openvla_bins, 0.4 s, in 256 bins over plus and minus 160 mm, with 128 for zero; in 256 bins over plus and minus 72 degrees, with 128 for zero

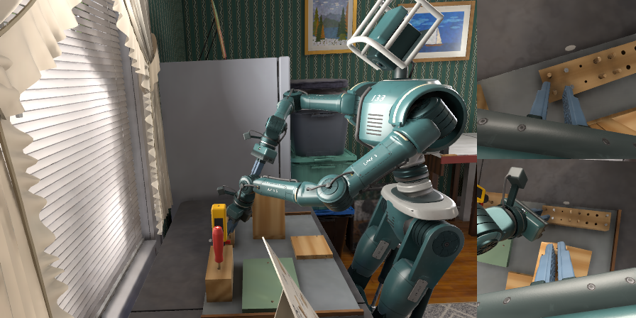R 56 68 1276, -39 92 6, -34 -20 92, 6. L -33 256 1241, -35 83 43, 50 -22 84, 22. Base. Camera 1351, -4 -97 -23

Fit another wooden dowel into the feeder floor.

127 128 127 128 128 128 1 128 137 130 128 128 128 50 128 128 128
